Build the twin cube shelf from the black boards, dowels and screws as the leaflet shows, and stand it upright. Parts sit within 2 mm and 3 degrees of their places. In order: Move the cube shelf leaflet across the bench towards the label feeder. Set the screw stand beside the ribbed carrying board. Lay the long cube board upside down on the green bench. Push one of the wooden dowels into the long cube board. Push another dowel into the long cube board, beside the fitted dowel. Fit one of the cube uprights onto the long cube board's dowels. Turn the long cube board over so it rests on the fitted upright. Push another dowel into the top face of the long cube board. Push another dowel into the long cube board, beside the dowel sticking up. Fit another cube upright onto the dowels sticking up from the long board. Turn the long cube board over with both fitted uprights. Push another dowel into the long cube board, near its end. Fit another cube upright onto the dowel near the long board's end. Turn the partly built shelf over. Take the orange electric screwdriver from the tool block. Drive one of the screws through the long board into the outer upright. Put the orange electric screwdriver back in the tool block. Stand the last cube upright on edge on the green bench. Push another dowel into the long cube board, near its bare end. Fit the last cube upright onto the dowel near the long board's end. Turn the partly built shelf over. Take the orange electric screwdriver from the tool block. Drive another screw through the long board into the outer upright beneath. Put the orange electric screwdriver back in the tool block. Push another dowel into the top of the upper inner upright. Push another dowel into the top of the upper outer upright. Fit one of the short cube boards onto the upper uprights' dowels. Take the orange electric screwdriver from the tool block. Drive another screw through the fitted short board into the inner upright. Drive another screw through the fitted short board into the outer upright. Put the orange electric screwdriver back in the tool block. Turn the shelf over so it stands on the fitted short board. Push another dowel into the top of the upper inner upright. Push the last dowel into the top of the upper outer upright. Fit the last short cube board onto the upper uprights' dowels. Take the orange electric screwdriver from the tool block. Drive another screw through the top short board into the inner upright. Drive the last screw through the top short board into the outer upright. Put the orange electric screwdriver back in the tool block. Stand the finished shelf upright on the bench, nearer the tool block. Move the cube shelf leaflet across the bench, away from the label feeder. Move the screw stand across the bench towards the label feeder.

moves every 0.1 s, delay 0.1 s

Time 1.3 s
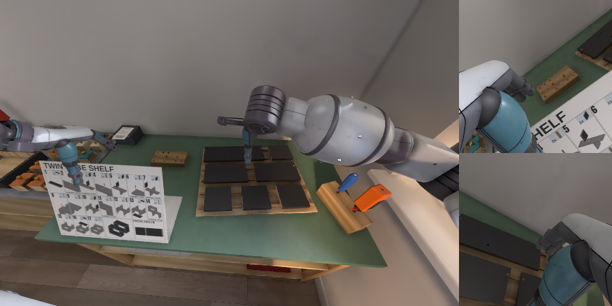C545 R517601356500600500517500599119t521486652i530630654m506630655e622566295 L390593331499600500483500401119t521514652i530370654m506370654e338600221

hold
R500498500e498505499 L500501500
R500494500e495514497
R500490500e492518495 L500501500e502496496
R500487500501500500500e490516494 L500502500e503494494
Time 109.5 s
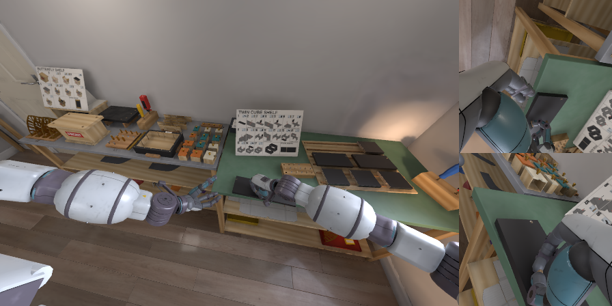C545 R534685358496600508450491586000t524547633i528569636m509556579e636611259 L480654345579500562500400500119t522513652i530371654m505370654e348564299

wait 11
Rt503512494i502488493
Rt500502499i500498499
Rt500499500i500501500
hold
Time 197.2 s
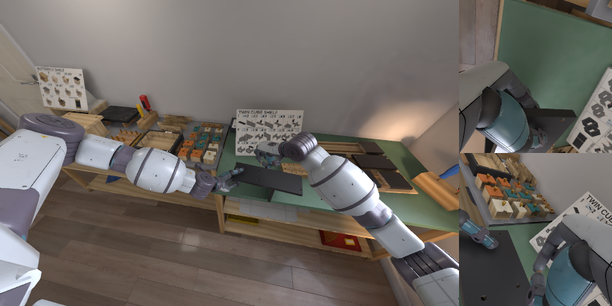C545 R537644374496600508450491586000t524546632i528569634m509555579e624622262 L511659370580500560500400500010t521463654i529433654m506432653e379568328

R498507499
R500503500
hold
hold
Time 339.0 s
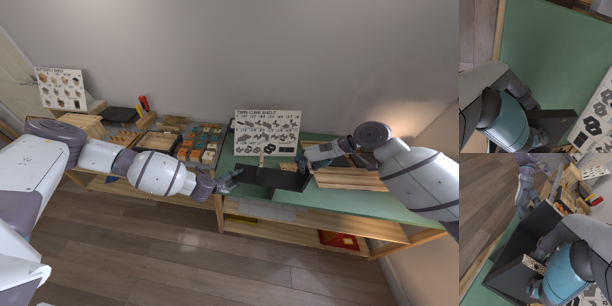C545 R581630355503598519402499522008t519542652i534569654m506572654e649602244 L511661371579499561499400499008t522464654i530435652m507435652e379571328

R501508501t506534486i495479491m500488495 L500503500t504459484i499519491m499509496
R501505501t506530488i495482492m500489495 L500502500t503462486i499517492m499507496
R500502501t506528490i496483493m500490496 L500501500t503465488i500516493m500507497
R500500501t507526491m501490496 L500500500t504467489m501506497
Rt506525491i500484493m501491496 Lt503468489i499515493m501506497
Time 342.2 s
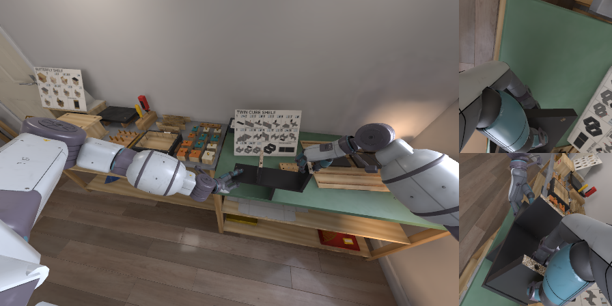C545 R582629354505598518405499531013t518540653i531572655m506575655e650601241 L511661370579500561500400500010t522463654i530433653m506433653e379570327

Rt501497500i500503500m500503500 Lt501481495m500504499
Rt502493500i500509500m500507500
Rt502491500i499514499m500512499
Rt502489501i499514500m500511500 Lt501482495
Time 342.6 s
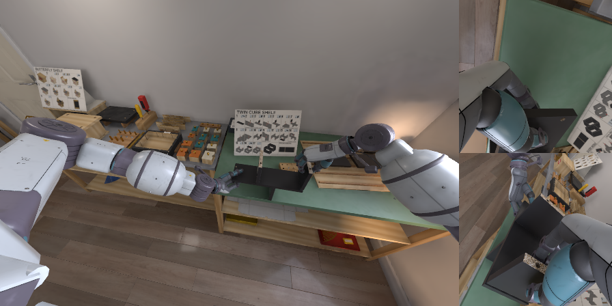C545 R582630354505598518405499531027t519534653i531580654m506582655e650601241 L510661370579500561500400500010t522463654i529433653m505433654e378570327

Rt502489500i499512500m500510500 Li500509497m501504498
Rt501488500i500510500m500509500
Rt501488500i500510500m500510500
Rt500490500i500509500m500510500
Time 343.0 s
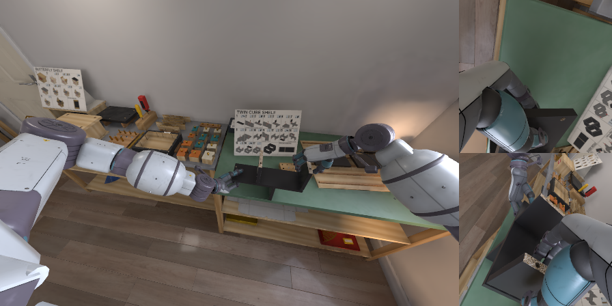C545 R582629354505598518405499531051t521522653i530593654m506593654e650601241 L510661370579500561500400500010t522463654i529433653m506432654e378570327

Rt500495500
Rm500503500
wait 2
R500500500
R500498500
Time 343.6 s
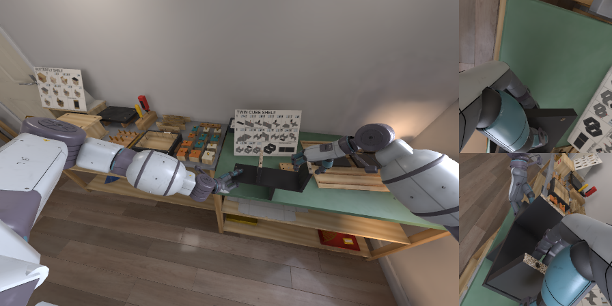C545 R582630354505598518405499531065t521515653i530600654m506601654e650601241 L510661370579500561500400500010t522463654i529433653m506432654e379570327

R500493500
R500485500
R500478500
R502476498499499501500
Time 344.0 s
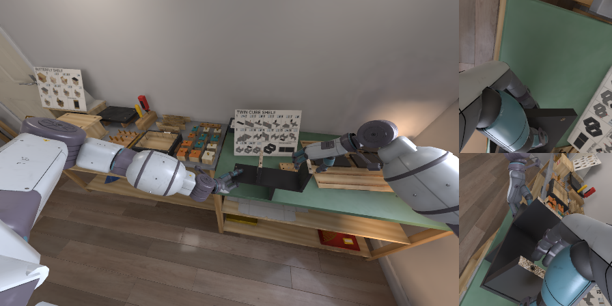C545 R582625353505598518405499531065t521515653i530600654m506601654e650601241 L510661370579500561500400500010t522463654i529433653m506432654e379570327

R506479496497498501500
R513487491493496503500
R518494487490495504500
R520499485490495505500
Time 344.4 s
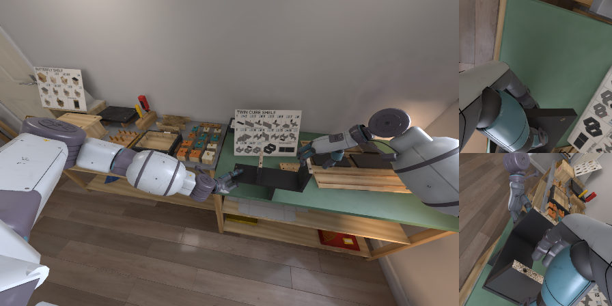C545 R586618350501599510403498526065t521515653i530600654m506601654e652596243 L511661370579500561500400500010t522463654i529433653m506432654e379570327

R518500487491495504500
R512503492494497503500
R505504496
R501504499
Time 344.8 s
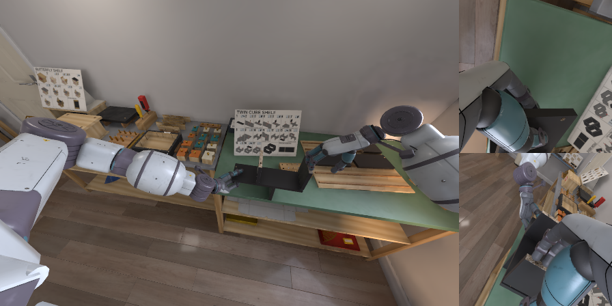C545 R590618346496600502403496522065t521515653i530600654m506601654e653595242 L510661370579500561500400500010t522463654i529433653m506432654e378570327

R500501500
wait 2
R500505500 Lt501473491i500515493m500507496
R500509500 L500501500t503460484i500523489m501512494
R501512500 L500503500t504456481i500525487m501513493
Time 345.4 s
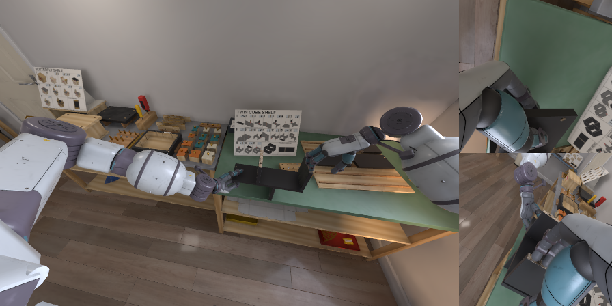C545 R591619346496600502403495522064t521515653i530599654m506600654e653596241 L511661370579500561500400500009t522463654i529433653m506433653e379570327

R500514500499499499500m500502501 L500505500
R500517500i500503501m500503501 L499507500t504455481
R500519501 L499508500m501511494
R500520501 L499509500
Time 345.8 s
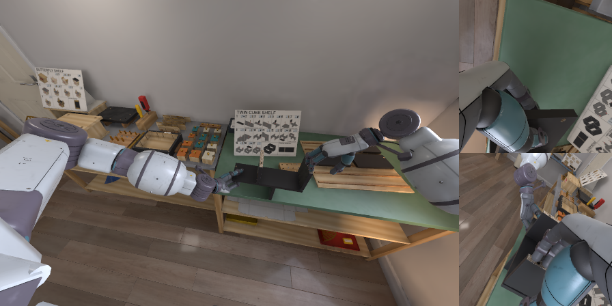C545 R591620346494600503403493521063t521515653i529598654m506599654e653596242 L511661371579499561499400499008t522463654i529435652m506434653e379571328

R500522501i501504501m500504502 L500509500t505452479i500520490m501510495
R500523501 L500509500
R501523501m501504502 L500510501
R500524501i501505501m501505502 L499510501
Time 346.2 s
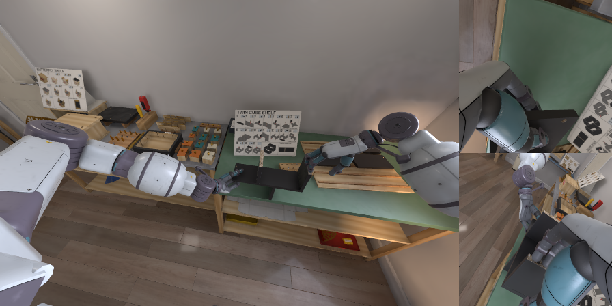C545 R591622347491600503403491522064t521515653i529599654m505599653e653598241 L511662371579498561499400499008t523465655i531436652m507436652e379573328

R500524501 L499510501
Ri501504502m501504503
Ri501504502m501504503
R499518502 L500506501
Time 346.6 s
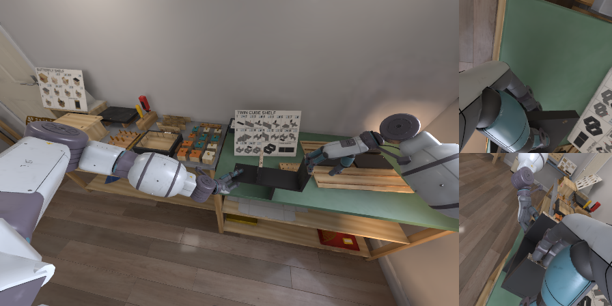C545 R591622347490599504403489522066t521515653i529601654m506601653e653598241 L511662371579498561498400499009t523466655i531438652m507437652e379573328

R499512502 L500503501
R499506502 L500500502
R499501501 L501497502
R498497501i501502500m501502502 L501496501
